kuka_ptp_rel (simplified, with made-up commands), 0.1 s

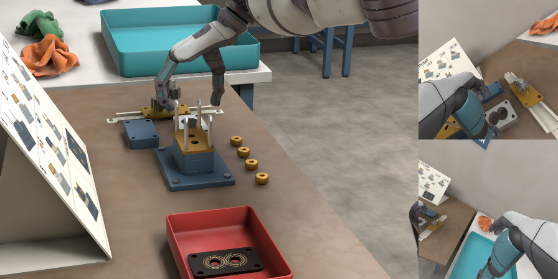R joints 29 106 -4 127 85 -58 42, 545 -429 444, 0 0 -100, 100 0 0, 119, tips 21 -14 152, 30 130 154, 6 130 155. L joints 87 30 -96 106 31 -79 93, 690 2 82, 2 1 -100, -99 -13 -3, 78, tips 21 -9 153, 34 -107 155, 9 -107 155. Torso joints 524. Camera 837 1342 585, -12 -91 -40, -99 13 1

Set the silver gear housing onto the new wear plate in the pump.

L: GRIP(78.1)
